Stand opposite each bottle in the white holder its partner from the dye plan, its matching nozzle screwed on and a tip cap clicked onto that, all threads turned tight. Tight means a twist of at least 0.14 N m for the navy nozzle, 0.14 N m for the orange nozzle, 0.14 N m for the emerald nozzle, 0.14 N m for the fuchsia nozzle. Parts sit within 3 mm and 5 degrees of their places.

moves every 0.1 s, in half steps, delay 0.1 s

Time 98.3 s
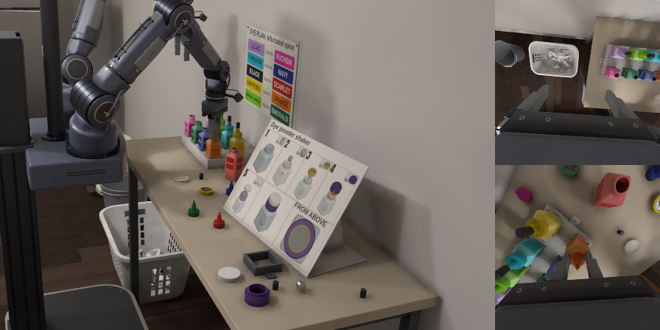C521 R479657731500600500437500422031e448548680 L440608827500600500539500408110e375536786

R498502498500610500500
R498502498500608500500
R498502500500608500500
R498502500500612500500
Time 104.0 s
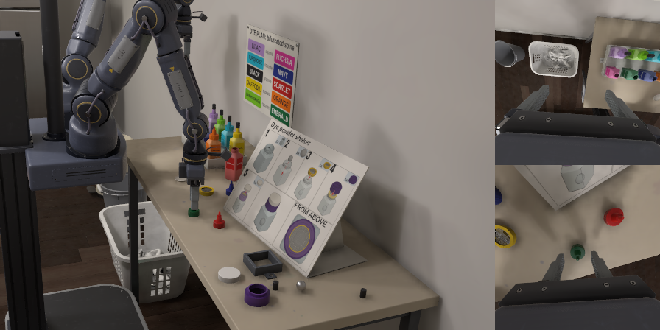C521 R471678631500600500513500401052e446546631 L441608827500600500539500408110e375536786

R498518500
hold
R498498500
R498498500500500500460
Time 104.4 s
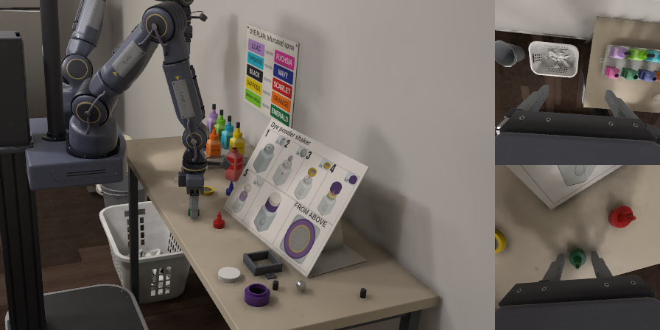C521 R470682631500600500513500401052e448548631 L441608827500600500539500408110e375536786

R498500500500500500460
R498500500500500500460
R498498500500500500460
R498498500500500500469
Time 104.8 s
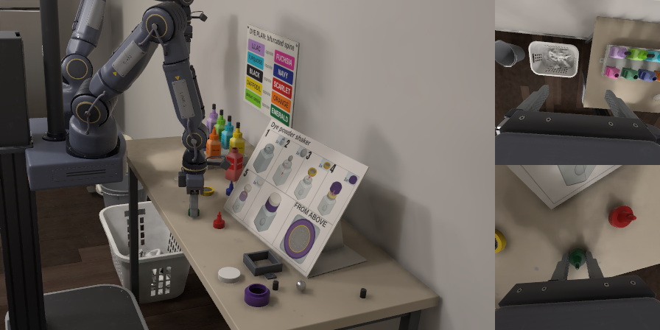C521 R470682631500600500513500401031e448548631 L441608827500600500539500408110e375536786

hold
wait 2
R500472500
R500440500
R498404500
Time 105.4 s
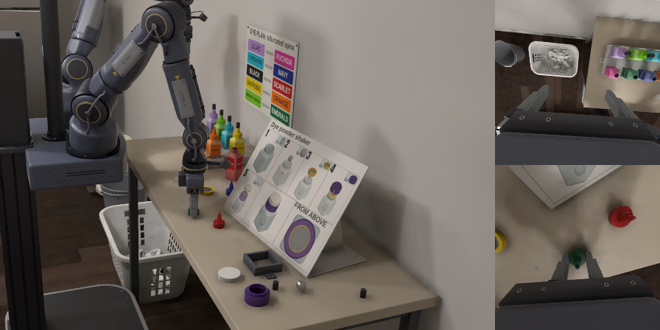C521 R471676631500600500513500401031e443544631 L441608827500600500539500408110e375536786

R496384501500498500500
R496380518500484502500
R497390542500466502500
R496422579500438500500
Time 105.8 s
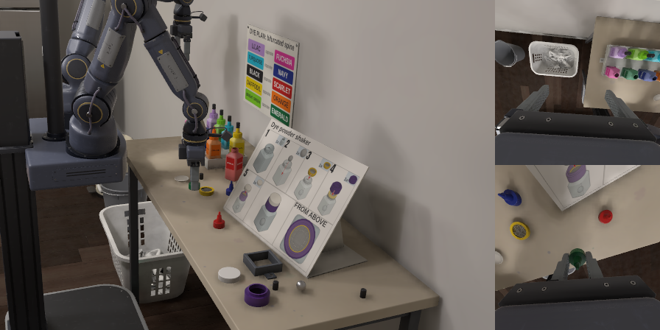C521 R470653635500600500524500403031e422533631 L440608827500600500539500408110e375536786

R493456611500412500500
R490480627500398502500
R492488627500398500500
R492490625502398500500
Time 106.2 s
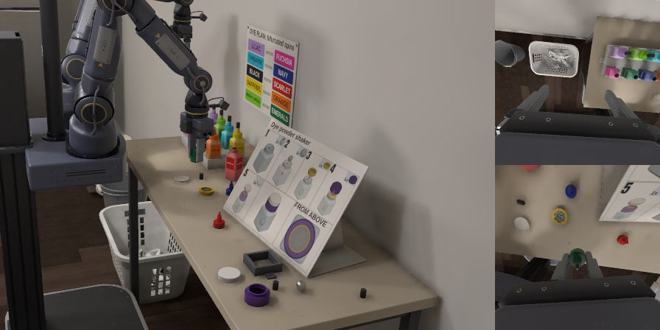C521 R469647656500600499573500432031e421532633 L441608827500600500539500408110e375536786

R491490629502396500500
R492490627502398500500
R491490629502396500500
R492490625502400500500
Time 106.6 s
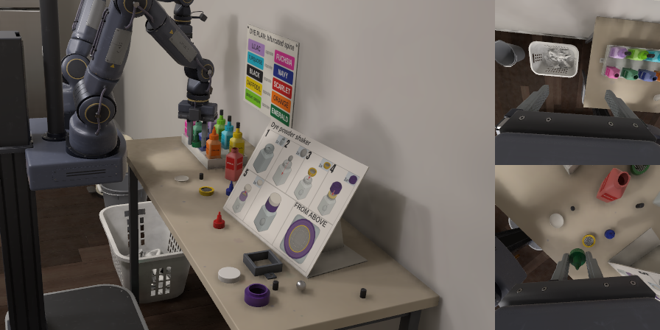C521 R468645683500600500600500501031e431534641 L441608827500600500539500408110e375536786

R493490623502400500500
R492490627502396500500
R492490625502400500500
R492488625502400498500
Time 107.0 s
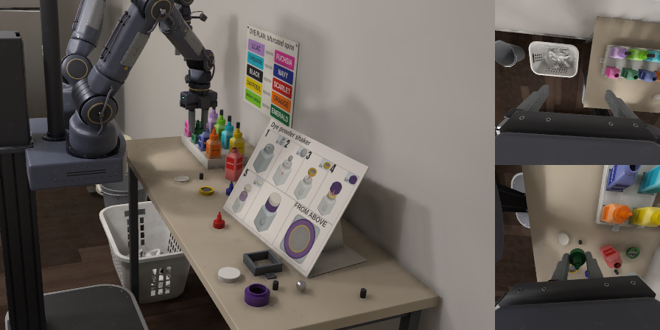C521 R467643709499600500574501568031e442539653 L441608827500600500539500408110e375536786

R492488627502396498500e557544571
R491490623500398500500
R492490625500398500500
R492490625502400500500
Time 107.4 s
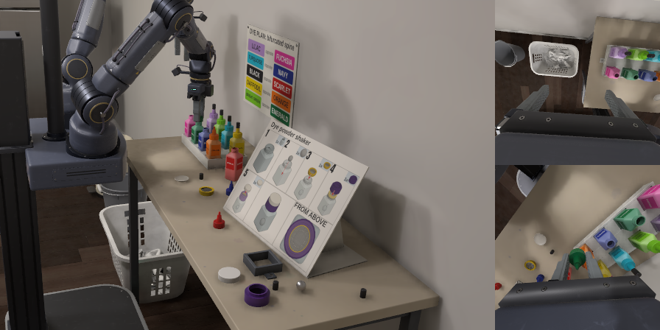C521 R465640739499600499499501600031e453549670 L441608827500600500539500408110e375536786

R491490623502400500500
R491492619502402498500
R492496605502414498500
R496512569502440500500
